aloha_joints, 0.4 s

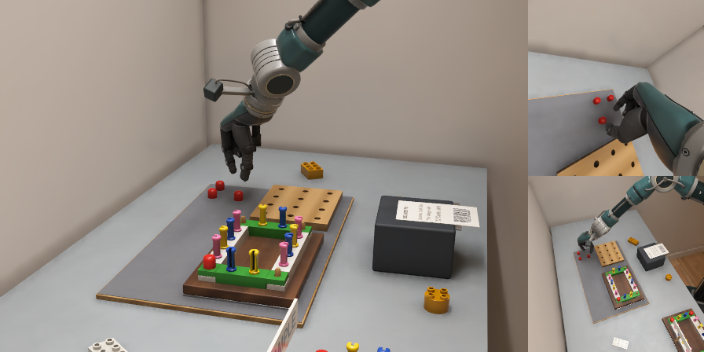R joints 3 110 -75 67 103 -24 77, 145 -829 64, -1 1 -100, -16 -99 -1, 16, tips 15 25 124, 15 69 125, 6 43 74, -10 40 66, -21 39 59. Torso joints 669. Base. Camera 829 74 443, -60 -73 -33, -77 64 0
[0.052, 1.926, -1.301, 1.171, 1.790, -0.411, 1.345, 0.16, 0.015, 0.025, 0.124, 0.015, 0.069, 0.125, 0.006, 0.043, 0.074, -0.010, 0.040, 0.066, -0.021, 0.039, 0.059, 0.669, 0.000, 0.000, 0.000]

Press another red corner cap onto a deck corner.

[0.023, 1.887, -1.288, 1.152, 1.744, -0.394, 1.400, 0.16, 0.015, 0.025, 0.124, 0.015, 0.068, 0.125, 0.006, 0.043, 0.074, -0.010, 0.040, 0.065, -0.021, 0.039, 0.059, 0.669, 0.000, 0.000, 0.000]
